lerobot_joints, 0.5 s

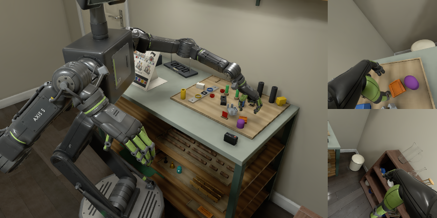R joints -35 75 80 119 90 -98 15, 316 -463 358, 0 0 -100, 100 0 0, 96, tips 15 -12 123, 21 106 124, 4 106 125, -13 107 122, -28 104 102. L joints 69 40 -79 73 51 -52 42, 643 261 73, 0 1 -100, -100 -1 0, 54, tips 15 -13 124, 24 -81 125, 7 -81 125, -10 -40 66, -22 -39 59. Torso joints 442. Base. Camera 537 -904 801, -23 80 -55, 96 27 -1
{"right_j1.pos": -35.2, "right_j2.pos": 75.2, "right_j3.pos": 79.9, "right_j4.pos": 119.0, "right_j5.pos": 89.6, "right_j6.pos": -98.4, "right_j7.pos": 14.6, "right_grip.pos": 100, "right_thumb_x.pos": 14.9, "right_thumb_y.pos": -12.0, "right_thumb_z.pos": 123.1, "right_index_x.pos": 21.1, "right_index_y.pos": 105.6, "right_index_z.pos": 124.2, "right_middle_x.pos": 3.9, "right_middle_y.pos": 106.3, "right_middle_z.pos": 125.3, "right_ring_x.pos": -12.6, "right_ring_y.pos": 106.7, "right_ring_z.pos": 121.6, "right_little_x.pos": -28.2, "right_little_y.pos": 104.3, "right_little_z.pos": 102.2, "left_j1.pos": 68.6, "left_j2.pos": 40.3, "left_j3.pos": -78.7, "left_j4.pos": 72.5, "left_j5.pos": 50.9, "left_j6.pos": -52.5, "left_j7.pos": 42.0, "left_grip.pos": 56, "left_thumb_x.pos": 14.8, "left_thumb_y.pos": -12.7, "left_thumb_z.pos": 124.4, "left_index_x.pos": 23.6, "left_index_y.pos": -81.3, "left_index_z.pos": 125.4, "left_middle_x.pos": 6.6, "left_middle_y.pos": -81.4, "left_middle_z.pos": 125.3, "left_ring_x.pos": -9.7, "left_ring_y.pos": -40.4, "left_ring_z.pos": 66.3, "left_little_x.pos": -21.7, "left_little_y.pos": -38.8, "left_little_z.pos": 59.3, "t1.pos": 442.1, "forward.pos": 0.0, "left.pos": 0.0, "turn_left.pos": 0.0}

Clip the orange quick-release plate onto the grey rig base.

{"right_j1.pos": -35.2, "right_j2.pos": 75.2, "right_j3.pos": 79.9, "right_j4.pos": 119.0, "right_j5.pos": 89.6, "right_j6.pos": -98.4, "right_j7.pos": 14.6, "right_grip.pos": 100, "right_thumb_x.pos": 14.9, "right_thumb_y.pos": -12.0, "right_thumb_z.pos": 123.1, "right_index_x.pos": 21.1, "right_index_y.pos": 105.6, "right_index_z.pos": 124.3, "right_middle_x.pos": 3.9, "right_middle_y.pos": 106.3, "right_middle_z.pos": 125.3, "right_ring_x.pos": -12.6, "right_ring_y.pos": 106.7, "right_ring_z.pos": 121.6, "right_little_x.pos": -28.2, "right_little_y.pos": 104.3, "right_little_z.pos": 102.2, "left_j1.pos": 66.9, "left_j2.pos": 41.1, "left_j3.pos": -80.3, "left_j4.pos": 76.9, "left_j5.pos": 47.2, "left_j6.pos": -52.5, "left_j7.pos": 47.6, "left_grip.pos": 56, "left_thumb_x.pos": 15.0, "left_thumb_y.pos": -12.6, "left_thumb_z.pos": 124.5, "left_index_x.pos": 23.8, "left_index_y.pos": -81.6, "left_index_z.pos": 125.4, "left_middle_x.pos": 6.8, "left_middle_y.pos": -81.3, "left_middle_z.pos": 125.4, "left_ring_x.pos": -9.7, "left_ring_y.pos": -40.4, "left_ring_z.pos": 66.5, "left_little_x.pos": -21.4, "left_little_y.pos": -38.8, "left_little_z.pos": 59.7, "t1.pos": 442.3, "forward.pos": 0.0, "left.pos": 0.1, "turn_left.pos": 0.0}
